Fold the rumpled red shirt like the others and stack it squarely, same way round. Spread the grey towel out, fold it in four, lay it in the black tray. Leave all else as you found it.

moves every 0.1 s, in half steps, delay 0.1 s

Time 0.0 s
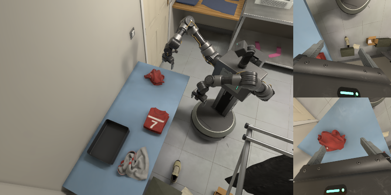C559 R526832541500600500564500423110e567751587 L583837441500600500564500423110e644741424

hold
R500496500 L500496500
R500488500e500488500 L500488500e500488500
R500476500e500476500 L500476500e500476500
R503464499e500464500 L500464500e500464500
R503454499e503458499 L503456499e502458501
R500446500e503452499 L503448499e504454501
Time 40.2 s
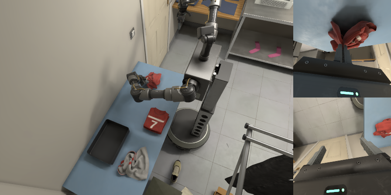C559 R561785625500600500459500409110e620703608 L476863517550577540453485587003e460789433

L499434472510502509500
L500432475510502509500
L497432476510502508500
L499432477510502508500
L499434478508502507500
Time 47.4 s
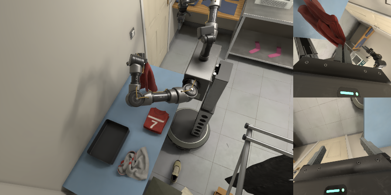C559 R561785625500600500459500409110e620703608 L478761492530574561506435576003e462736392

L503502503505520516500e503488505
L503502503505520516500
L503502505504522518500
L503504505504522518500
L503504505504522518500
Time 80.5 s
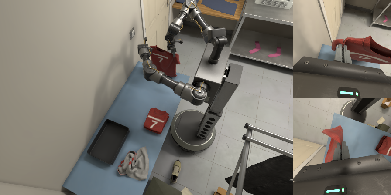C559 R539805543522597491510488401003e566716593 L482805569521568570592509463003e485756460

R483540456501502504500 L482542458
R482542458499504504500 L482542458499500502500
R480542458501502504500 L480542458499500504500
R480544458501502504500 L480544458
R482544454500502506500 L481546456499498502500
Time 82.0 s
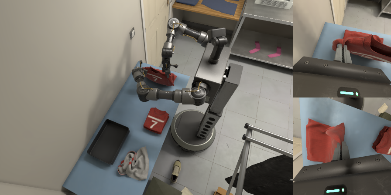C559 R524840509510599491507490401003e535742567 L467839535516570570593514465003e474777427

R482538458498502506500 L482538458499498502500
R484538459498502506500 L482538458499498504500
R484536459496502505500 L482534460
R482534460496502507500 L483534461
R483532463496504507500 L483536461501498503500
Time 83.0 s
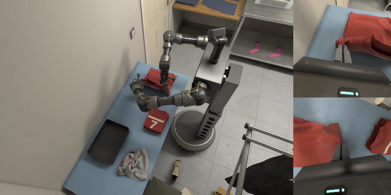C559 R516858489501599486505486401003e527759551 L458858514511571570593518467003e474786412

R485528470496502505500e499556489 L485526470e506522477
R487526468496502505500e499548485 L487526470501498503500e503518478
R487522468496502505500e501544485 L487522470
R489522471496502505500e503546491 L489524471499498502500
R490520473496502505500e505552491 L488522473
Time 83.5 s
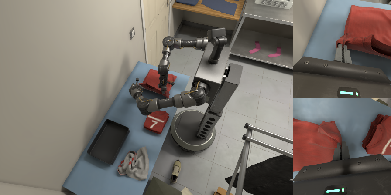C559 R512865481498598482504482402003e526771547 L455865507510571570593520468003e475790406

R490520478496502505500e507552492 L489520475499500502500
R490520478 L489518477
R490518478497502503500 L490516478501498503500
R492516479497502503500 L492516479
R494514481497502503500 L492514480
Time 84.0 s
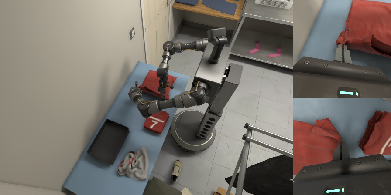C559 R509870475494598480503480402003e527781544 L452870500508571570592521468003e476792403

R493512483499502504500 L490512484499500502500
R494510485499502504500e504522493 L494512487
R494510487e506528494 L496512488
R495508490e506526494 L496508488
R499504491497500501500e503514497 L496504492
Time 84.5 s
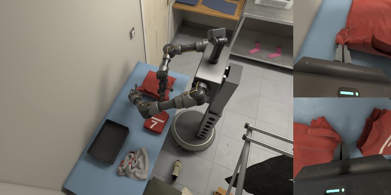C559 R507873470491597478503479402003e528786541 L450873496507571570592522468003e476793401

R499502497
hold
hold
hold
hold
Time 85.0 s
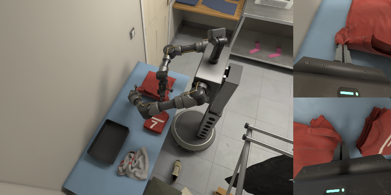C559 R507874469491597477503478403003e529788541 L449874495507571570592522468003e476793401

hold
R499504496 L499504497
R498508493 L497506495
R497512491 L497512491
R493514489497500501500 L496514488
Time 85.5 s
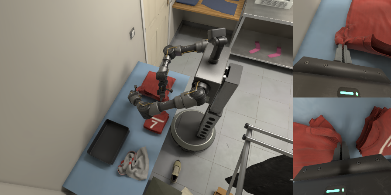C559 R507875469491597477503478403003e529789540 L449875495507571570592522468003e476794401

R493516489497502503500 L494516485499498502500
R494520487 L494516487
R492520487497500501500 L494518487
R492522487497500501500e508526490 L494520487
R494522487e511532491 L494522487
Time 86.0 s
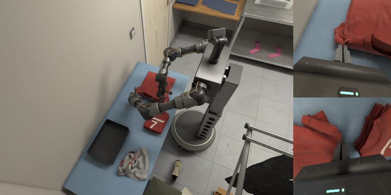C559 R505879466489596476503476403003e529792538 L448879491506572570592522468003e477796400

R496524488e511530491 L495522490
R496522492 L497520491
R498520493 L496518492
R500514494 L498514493
R499512496 L499512496
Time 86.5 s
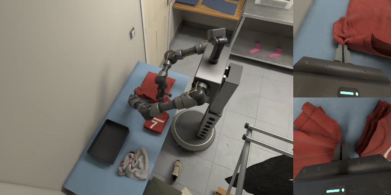C559 R503885463489596475503476403003e531798535 L446884489506572570592522469003e478798401

hold
hold
R500500500
hold
L498500499
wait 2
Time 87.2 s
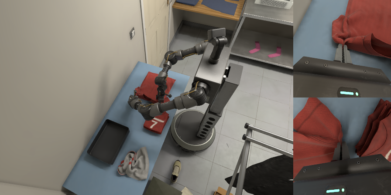C559 R503886463489596475503476403003e532799534 L446885488506572570592522469003e479799401

hold
R500500500500500500510 L500498500500500500510
R500500500500500500505 L500500500500500500507
R502500501500500500509 L500500500500500500517
hold
R499500502498500499512 L502500501500500500519
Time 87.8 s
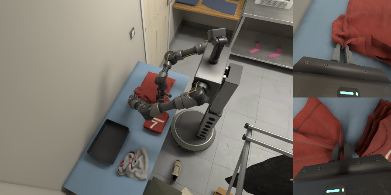C559 R503886463489596475503476403006e532799534 L446885488506572569592522468011e479799401

hold
R500498500499500502506 L500500500500500500510
hold
R502498501500500500500 L500498500
R500498500 L499498497
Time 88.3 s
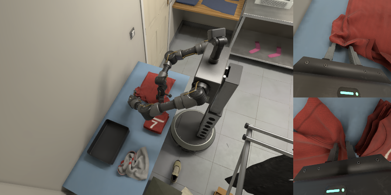C559 R503886463488596475503475403024e532799534 L446886488507572570592522468040e479799401

R499494497 L497496495500500500503
R497488495 L496496492
R498482493500500500503 L495494490
R496476492 L494492485
R496474492500500500504 L493490483
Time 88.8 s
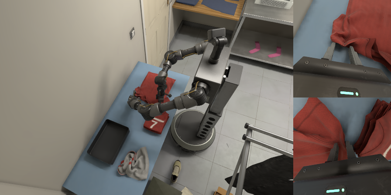C559 R503884462489596475503475403024e531798534 L445885487507572570592522468043e478799400

R497472495 L493490483
R499474496500500500504 L494490485501500498504
R501472498502496501500 L495486484497498497500
R502472501504494501503 L493482483495496496500
R506470502504492501500 L493476483493496496500
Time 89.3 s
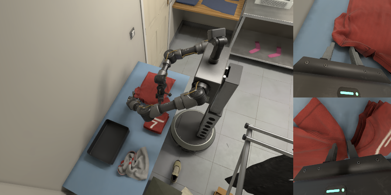C559 R502877461489596475504475403032e530794533 L444882483507572569593521469047e478796397

R507470504504492499504 L494470481492494493503
R508466507504492499500 L494462479492494493500
R510464508504492501504 L494458479494494494500
R514462509502492501500e491468508 L494454479494496494500
R513460511504492499503 L492450479492494493504
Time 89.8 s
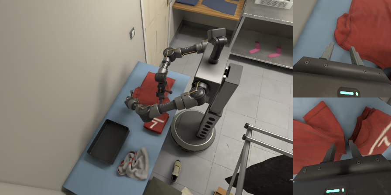C559 R504869462490597478511479403043e528789534 L442874478507576565595515472050e476789393

R515458513504492499500 L494444479491494495500
R516458514504492499504 L495442477491494495500
R518456515504492501500 L494436475494496494500
R519458513504492501500e493460508 L493438477494496494500
R511472510e494462506 L497460484
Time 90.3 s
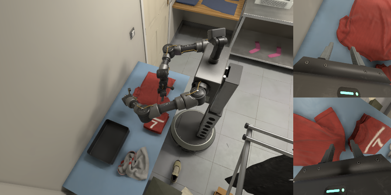C559 R508858465491598480517482403050e526780537 L440860472508579560597508476054e475779387

Re497484501 L499484496
R501498503
hold
hold
R503500503500496500500 L504498499498496499500
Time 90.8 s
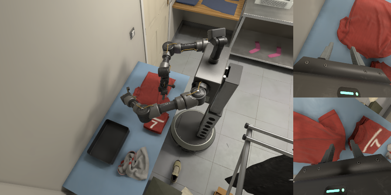C559 R509855466491598481520483403050e525776538 L440855470509580559597506477054e475775386

R504498506502492501500 L508494501498494499500
R505496510502488501500 L512492502498494499500
R506496513504486501500 L514492503496494499500
R508496515504486501500 L516494501497492497500
R507496517503484503500 L518492502497492497500
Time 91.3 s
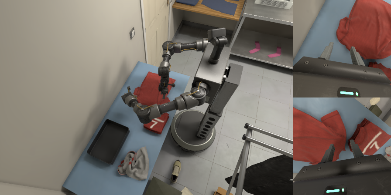C559 R510854468492598482527484405050e525775539 L442854470507581558598505481054e475775384

R509496518503482503500 L519492500497490497500
R509494518503480503500e498472512 L520490502494490498500
R510494520504478501500 L522492503494488498500
R510494522506476502500 L524490504494488498500
R511496523505476504500 L527492502495488496500
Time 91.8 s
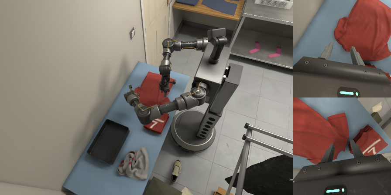C559 R512853473492598484542488410050e525770542 L446852470504583555599502490054e475774382

R513496525505476504500 L527492502495486496500
R513496525505474504500 L529494501493486496500
R512496527505472504500 L531494502493486496500
R514496528505470504500e501474511 L533494502493486496500
R514498528508470503500e501458509 L533494502493484496500e500498500
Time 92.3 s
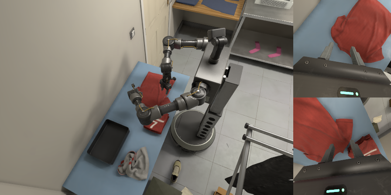C559 R515852479492599486562494422050e526768546 L453850471500586551600499502054e476773380

R513496530507470504500e501462509 L533494502492484497500e499498504
R515496530507470504500e504476514 L535496501493484496500e497498509
R515498530507468504500e504484518 L537498502493482496500e497496509
R515498530507468504500 L537498502491482495497
R515498532507466504500 L537498502491482495500
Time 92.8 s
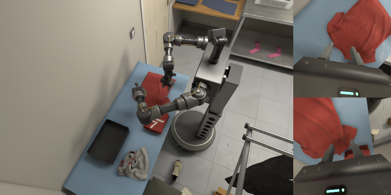C559 R519851486492599490581501441050e526760549 L462849471496589545598496517054e475773381

R517498533507466504500 L540498501491482495500
R517500531507466504500 L540500501491482495500
R517500531507466504500 L542500501491482495500
R517500533507466504500 L542500501491482495500
R517500533508466503497 L542500501491482497500
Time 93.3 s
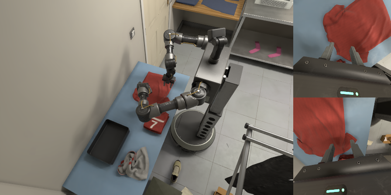C559 R523851494490599493594507468050e528758554 L472849471493593537594494533051e474772386

R517500533509464503500 L542502501492482497500
R517500533509464503500 L542502501496482499500
R517502533511466504500 L542504501498480499500
R517506533511466504500 L542506501497480501497
R517508533511466504500e502494501 L542510501497480501500
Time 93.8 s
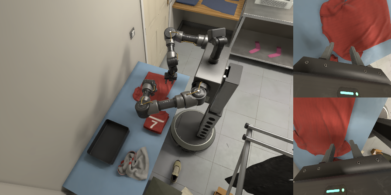C559 R527851502489599498599511499047e529756558 L482849472489594531587494548051e472771393

R516512535511466504500e501494503 L542512501499482502500e496500543
R518514533511466504500 L544514502499482502500e494494549
R517516531512468502500 L542516501499482502500e495480559
R517518531512468502500 L542520501499480502500e496478570
R517520531511468504500 L540522499497480501500e498484575
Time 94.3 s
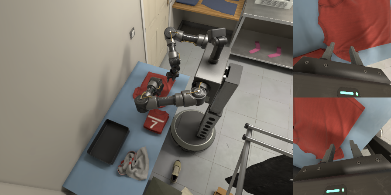C559 R531854511485599504595513529047e529756559 L493852472483594528578496562048e471770405

R517522531511468504500 L540522499498482499500e503492573
R515524530511470504500 L540524499500482500500e506492578
R514524528512470502500 L540526501499482502500e510492590
R515524526511470504500 L540526499497484501500e517490596
R515524526509472503500 L538526500497484501500e522502592
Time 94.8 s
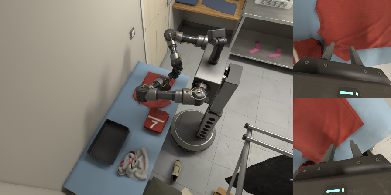C559 R535860518481598509583511555047e529760560 L503859472478594524567497574048e472768424

R515526526509474503497 L536530499499484502497e524514586
R513524525509474503497 L536528499499484502500e529512590
R513524523509474503500 L535528497499486502500e537506592
R514524521508476501500 L532526498497486501500e537506586
R512522521508478501500 L530524499497486501500e539514574
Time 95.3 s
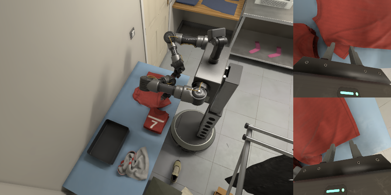C559 R539866525476596512567508574044e530767561 L512866471473594520556498583045e479769447

R510522520508480503500 L530524499499488502500e539514572
R509522518508480503500 L528524497500488500500e544504569
R509520518508480503500 L526522498500490500500
R510518516506482502500 L523520499499490502500
R508516513506486502500 L522518499499492502500
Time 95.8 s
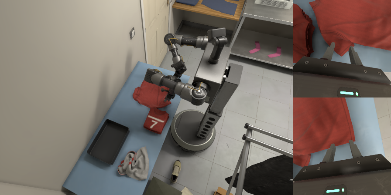C559 R541872529472595514552503586044e531774563 L519872471471594517547499588045e489772465

R507514511504488501500 L520516498498492499500
R506512508504488501500 L515514499498494499500
R506512508504490501500 L513512498500494500500
L509508499
R501502503
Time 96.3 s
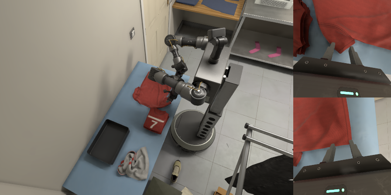C559 R543876532469594514541500591044e533778565 L524876471469594514541500591045e495777472

hold
hold
hold
R500506500 L501506498
R498512499500498500500 L499512497
R498518499 L496518499
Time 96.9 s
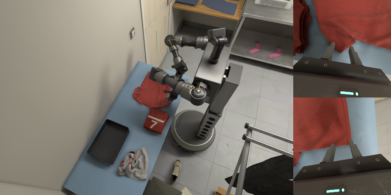C559 R543876533469594514541500591044e533779566 L524877471469594514541500591045e496778472

R496522501 L494522498
R496526501 L492524497499500502500
R496526501 L491526497
R496526499 L494526498
R494524498 L495524496
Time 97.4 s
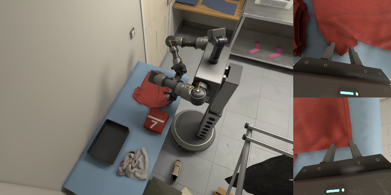C559 R542882533469594514540500592044e536784569 L523882470468594514540500591045e494783468

R496520499 L495520496
R498514499 L496516499
R500508500 L498508499
L500502500
R500500500 L500500500500500500497
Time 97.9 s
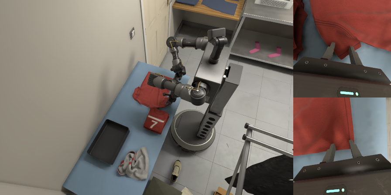C559 R541887533469594514540500592044e538788571 L522887470468594514541500591045e493787465

hold
hold
hold
hold
R500502500
L500502500
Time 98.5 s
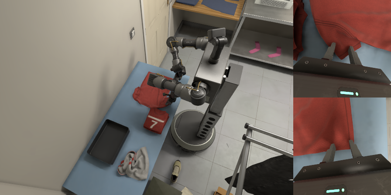C559 R541887533469594514540500592044e538788571 L522887470468594514541500591042e493787465

R500504500 L500504500500500500503
R500504500 L500504500
R500506500500500500492 L500504500500500500490
R501504498 L502504501500500500490
R499504497500500500490 L502504501500500500490
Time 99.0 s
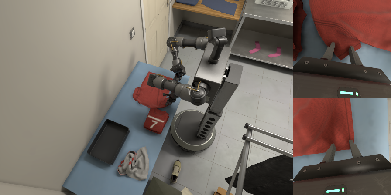C559 R541888533469594514540500592040e539789571 L522888470468594514540500591045e493787464

R499504496500500500496 L502504501
R499506496500500500490 L502504501
R499506497500500500494 L501504503
R499504497500500500497 L501506503
L499504502498500499490
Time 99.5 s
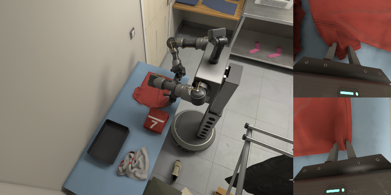C559 R541889532469594514540500592026e539790570 L522888470468594514541500591035e493788464

R499504497500500500490 L499504502498500499490
R499506497 L497504501500500500490
R499506497500500500493 L499504502500500500490
R499504496 L500504500500500500493
R497504497500500500497 L499504502500500500492
